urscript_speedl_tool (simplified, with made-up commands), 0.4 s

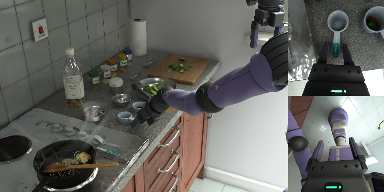R 335 321 924, 0 100 0, 93 0 38, 68. L -34 644 1024, -54 76 36, 68 14 72, 36. Camera 659, -1 47 88, 100 2 0

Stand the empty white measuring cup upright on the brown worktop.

right: speedl(in_tool([0.000, 0.000, 0.000, 0.00, 0.00, 0.00]), a=5)
right: rq_move(0)
left: speedl(in_tool([0.041, -0.012, -0.063, 0.00, 0.00, 0.00]), a=5)
left: rq_move(1)
